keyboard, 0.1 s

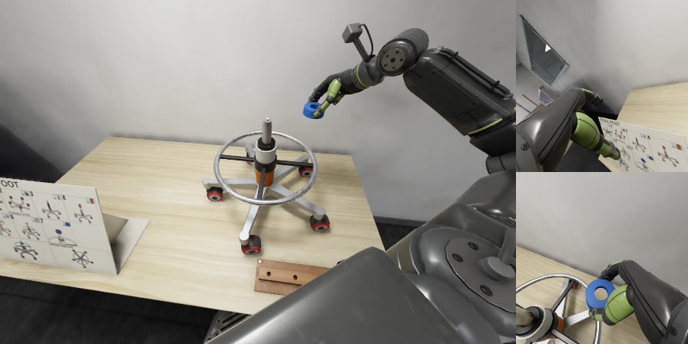R 172 260 498, -51 86 -3, 4 6 100, 54, tips 15 12 125, 24 80 125, 6 83 125, -10 43 56, -22 42 51. L -516 168 185, -25 91 34, 54 42 -73, 96, tips 15 8 124, 24 -102 125, 7 -102 125, -10 -40 66, -22 -39 60. Base. Head -25 48. Camera 631, 0 74 67, 100 0 0

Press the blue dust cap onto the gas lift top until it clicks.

R> a16 r15 s7 q2 x15 L> x1
